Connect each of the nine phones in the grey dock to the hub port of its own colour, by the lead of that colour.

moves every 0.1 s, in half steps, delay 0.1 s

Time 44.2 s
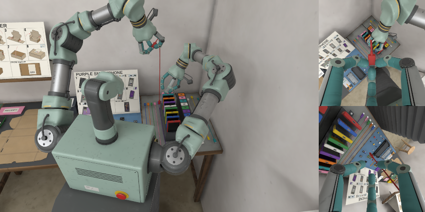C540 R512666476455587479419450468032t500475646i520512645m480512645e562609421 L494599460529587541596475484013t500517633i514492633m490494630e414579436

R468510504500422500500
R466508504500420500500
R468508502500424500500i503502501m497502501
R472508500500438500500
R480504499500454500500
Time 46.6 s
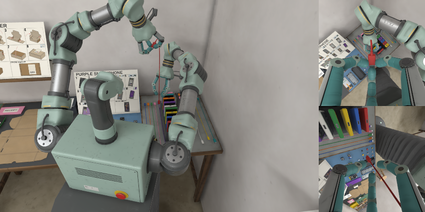C540 R504673476478587455456450425028t500477647i519511647m481511647e537614434 L494599460529587541596475484013t500517633i514492633m490494630e414579436

R485538478t500503498i496497498m504497498
R490522483t500507497i491495496m509495496
Rt500501500i499500500m500499500
Ri502501501m498501501
Rt500500502i500500502m500500502
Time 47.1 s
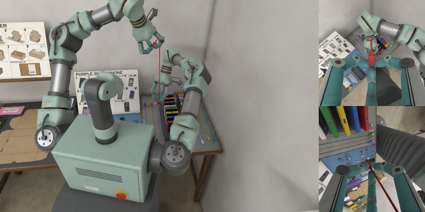C540 R502679473478587456457450425014t500484645i512507645m488507645e542616434 L494599460529587541596475484013t500517633i514492633m490494630e414579436

R498498496t500503501i498498501m503499501
Rt500505500
Rt500506500i496497500m505498500
Rt500505500i495498500m505497500
Rt500505500i495498500
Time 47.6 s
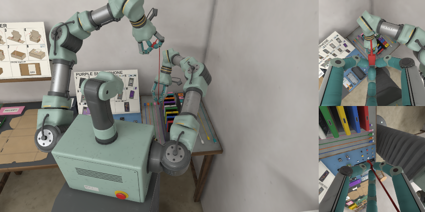C540 R502679473478587456457450425008t500488647i510506647m490506647e542616434 L494599460529587541596475484013t500517633i514492633m490494630e414579436

Rt500505500i495498500m505497500
Ri495497500m505497500
Rt500500499i494497499m506496499
Rt500499499i492496498m508496498
Rt500504498i494497496m506497496
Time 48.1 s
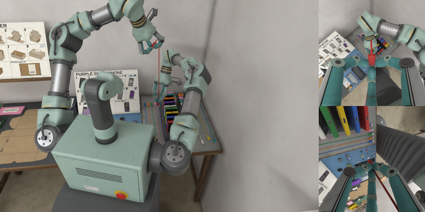C540 R502679473478587456457450425001t500491647i508503649m493504649e542616434 L494599460529587541596475484013t500517633i514492633m490494630e414579436

Rt500509497i490496494m510495494
Rt500511495i486494491m514494491
Rt500510495m514493491
Rt500510495i486493491m515492490
Rm515492491
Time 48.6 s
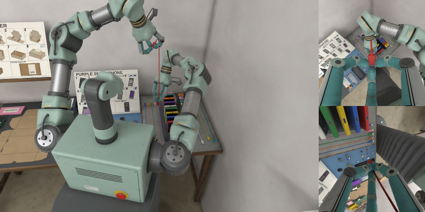C540 R502679473478587456457450425000t500493647i506503648m493503648e542616434 L494599460529587541596475484013t500517633i514492633m490495630e414579436

hold
hold
hold
hold
R500498498
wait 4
R505500493502494498500 L495514491502504498500
R515500488506484497500 L492534483505510493500
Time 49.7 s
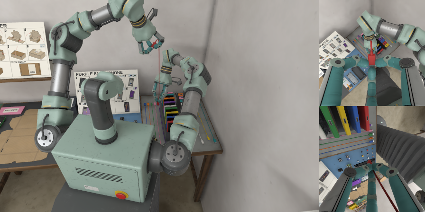C540 R502679473478587456457450425000t500494647i506503648m493504648e542617434 L494599460529587541596475484013t500517633i514492633m490495630e414579436

R528504482511466495500 L486574469511520489500
R543506476517450492500 L478606456516530484500
R553510469523436491500 L473636445520538479500
R560512466525430489500 L470648439519542477500i496505496m501500500
R562518464525430489500 L472646437519542477500t500496498i495506495m502501499
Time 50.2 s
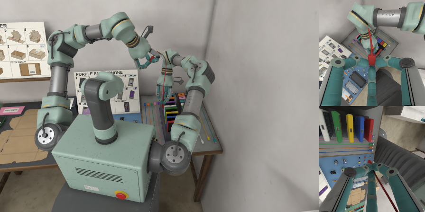C540 R509681470493591460477460411000t500494647i506503648m493504648e544613432 L491616454543580542589469467013t500517633i514492633m490494630e405590445

R562526466523436491500 L477630442518538480500t500495498i494507495e443632558
R561544468517450494500 L482596454512530484500t500494497i493507494m503502498e459604539
R555560473512466497500 L488562469507520491500t500496498i496505496m499500501
R542566479 Li497505497
R526560485 L499512492
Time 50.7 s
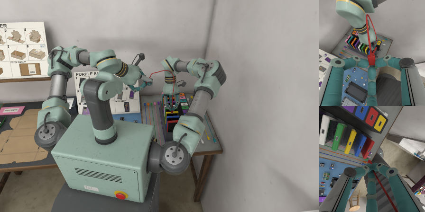C540 R521689464510596473509472405000t500494647i506503648m493504648e554609426 L488636446560570539576464446011t500516633i513491632m492496629e394612455

R513540490
hold
hold
R498500498 L498498496
hold
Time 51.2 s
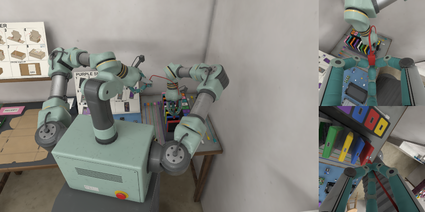C540 R524696463511596473511472405000t500494647i506503648m493504648e558614426 L488637445561570538575464445012t500516633i513491633m491495630e393613456

hold
R500498498
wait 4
L502498498
hold
hold
hold
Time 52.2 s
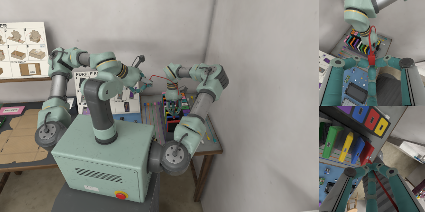C540 R524696463510596473511472405000t500494647i506503648m493504648e558614426 L488638445561570538575464445012t500516633i513491633m491495630e394613456

hold
R500506498501510496500
R502516498503518494500
R501522496501518494500
R499522494501512496500
R497518494
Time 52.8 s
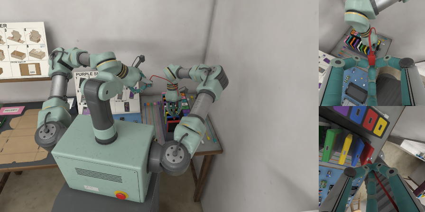C540 R524698463511596473504473404000t500494647i506503648m493504648e558615427 L488638445561570538575464445012t500516633i513491633m491495630e394613456

R498516496
R498514496 Li498505497
R498512498
hold
L500498498
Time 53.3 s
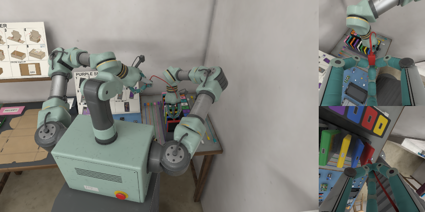C540 R524701463511596473501473404000t500494646i506503648m493504648e557617427 L488637445561570538575464445012t500516633i514491633m491495630e394613456

hold
hold
R506514499
R506520499
R508524499
